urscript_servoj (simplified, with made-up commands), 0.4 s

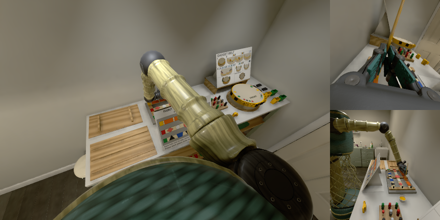R joints 96 -1 -4 71 -83 -88 -25, 807 -475 131, -8 -100 0, -100 8 0, 7. Torso joints 831. Base. Head -27 50. Camera 119 -35 826, 58 -29 -76, -45 -89 0
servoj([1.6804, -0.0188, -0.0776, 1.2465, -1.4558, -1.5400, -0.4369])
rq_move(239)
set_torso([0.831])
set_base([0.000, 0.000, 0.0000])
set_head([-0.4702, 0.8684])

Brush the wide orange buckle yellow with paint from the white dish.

servoj([1.6597, -0.0090, -0.0725, 1.1593, -1.4569, -1.5490, -0.5080])
rq_move(255)
set_torso([0.826])
set_base([0.000, 0.000, 0.0003])
